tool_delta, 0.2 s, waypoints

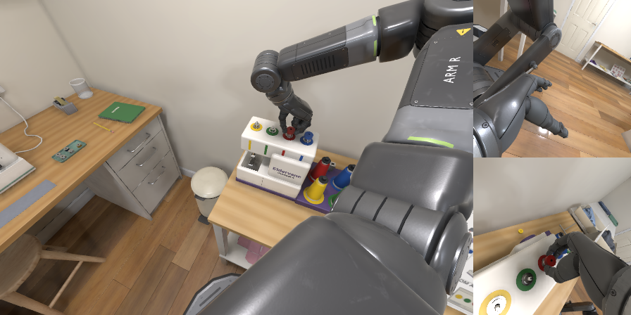R 176 396 457, 0 100 0, 100 0 8, 19, tips 15 30 124, 24 64 125, 5 64 125, -10 41 57, -22 42 51. L -218 880 -344, 12 47 -88, -99 3 -12, 96, tips 15 12 123, 21 -106 124, 4 -106 125, -13 -107 122, -28 -104 102. Base. Head -37 49. Camera 1420, 1 76 65, 100 -1 0

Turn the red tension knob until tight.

R500500500500500506484t503524490i498487496m500488495r499501500l501499501 L500500500501499499500 B500500500
